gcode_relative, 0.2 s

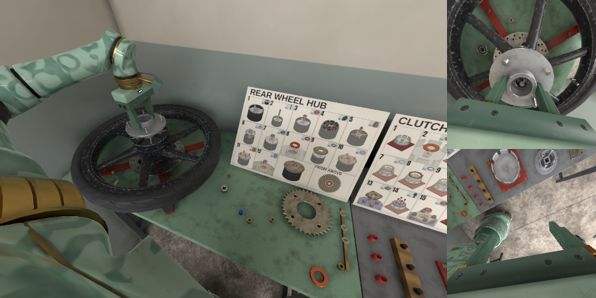R 314 -476 341, 1 0 -100, 1 -100 0, 110. L 389 541 193, -1 0 -100, -97 -23 1, 57. Base. Head 35 45. Camera 152 47 528, 58 40 -71, 57 -82 0

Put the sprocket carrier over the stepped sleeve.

T2 G91 G1 X0.1 Y-0.1 Z-12.8 A0.0 B0.0 C0.0 S47.6
